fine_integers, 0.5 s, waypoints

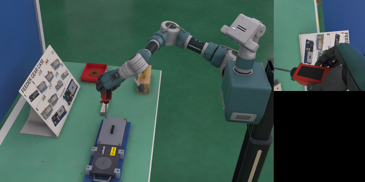R 639 -13 234, 32 -46 -83, 82 57 0, 36, tips 18 17 125, 21 68 126, 4 68 125, -12 69 121, -27 67 109. Base. Camera 400 1291 1236, 6 -79 -60, -99 -10 3
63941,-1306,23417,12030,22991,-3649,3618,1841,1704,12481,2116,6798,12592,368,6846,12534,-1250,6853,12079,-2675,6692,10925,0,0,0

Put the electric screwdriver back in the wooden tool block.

63550,-2549,29714,12343,22869,-3718,2086,1410,5101,11478,1971,4805,11973,422,5914,12195,-1233,6653,12029,-2618,6503,10904,1,0,-1
